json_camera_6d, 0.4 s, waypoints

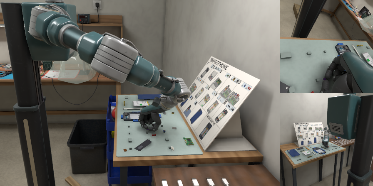R 34 153 919, -7 95 30, -75 -25 61, 0, tips 18 35 106, 19 55 108, 6 43 71, -10 40 63, -21 39 57. Base. Camera 1306, 2 -94 -33
{"arm": {"position": [0.034, 0.153, 0.919], "rotation": [-0.652, 0.183, -0.735, -0.754, -0.251, 0.607], "gripper": 0.000, "thumb": [0.018, 0.035, 0.106], "index": [0.019, 0.055, 0.108], "middle": [0.006, 0.043, 0.071], "ring": [-0.010, 0.040, 0.063], "little": [-0.021, 0.039, 0.057]}, "base": [0.000, 0.000, 0.000]}

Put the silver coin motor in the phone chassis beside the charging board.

{"arm": {"position": [-0.009, 0.124, 0.959], "rotation": [-0.321, 0.257, -0.912, -0.945, -0.146, 0.291], "gripper": 0.000, "thumb": [0.018, 0.039, 0.105], "index": [0.020, 0.052, 0.106], "middle": [0.006, 0.044, 0.066], "ring": [-0.010, 0.040, 0.059], "little": [-0.021, 0.040, 0.053]}, "base": [0.000, 0.000, 0.000]}
